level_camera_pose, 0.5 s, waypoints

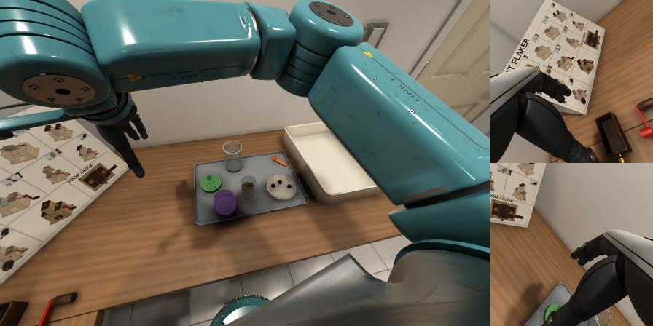R -218 234 249, 0 100 0, -41 0 91, 96, tips 15 -12 123, 21 106 124, 4 106 125. L -492 283 -62, 0 100 0, 41 0 -91, 96, tips 15 12 123, 21 -106 124, 4 -106 125. Base. Head -24 47. Camera 1332, 0 73 68, 100 0 0
R446559312500600500459500591096t500500500i500500500m500500500 L377571234500600500541500409096t500500500i500500500m500500500 B500500500 E500500

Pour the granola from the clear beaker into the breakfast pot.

R448557313481590461471533590078t500514501i500486501m500486500 L390571247541591505531491405090t500493501i500508501m500506500
